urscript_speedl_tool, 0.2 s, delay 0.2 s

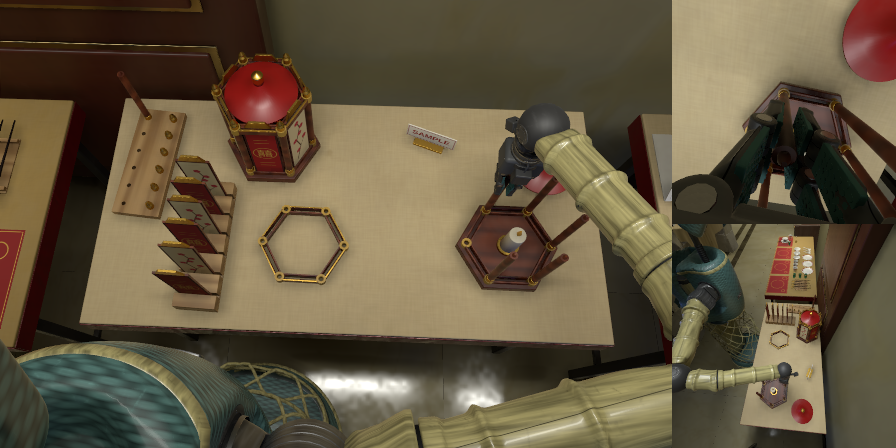R 351 1053 477, 0 100 1, 99 0 -13, 13. Base. Camera 1252, -1 94 34, 100 1 0

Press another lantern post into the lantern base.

speedl(in_tool([-0.003, -0.001, 0.003, 0.00, -0.01, 0.00]), a=5)
rq_move(173)
set_base([0.000, 0.000, 0.00])
